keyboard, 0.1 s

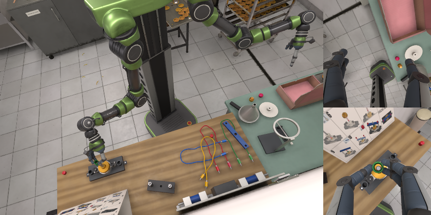R -469 1021 251, -24 80 -55, -92 0 40, 17, tips 0 -17 145, 12 17 146, -12 17 146. L 745 978 898, 5 100 -1, -18 0 -98, 126, tips 0 75 145, 12 -74 147, -12 -74 147. Base. Camera 2047, -9 87 49, 99 10 0

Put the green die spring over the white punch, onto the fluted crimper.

R> d1 f7 x15
